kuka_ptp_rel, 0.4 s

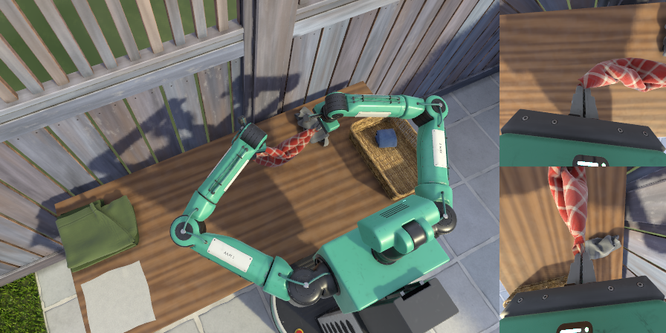R joints 99 35 -82 105 89 -96 -23, 589 -124 1124, 22 1 -98, 98 4 22, 2. L joints 91 41 -72 105 84 -103 48, 599 188 1125, 22 0 -98, -24 -97 -5, 2. Torso joints 639. Base. Camera 34 459 2326, 39 -19 -90, -43 -90 1

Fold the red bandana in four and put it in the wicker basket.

R: PTP_REL {A1 4.36, A2 0.74, A3 2.77, A4 4.07, A5 3.55, A6 -3.37, A7 4.42}
R: GRIP(2.5)
L: PTP_REL {A1 7.86, A2 3.28, A3 -1.94, A4 4.80, A5 6.19, A6 -0.38, A7 7.42}
L: GRIP(2.2)
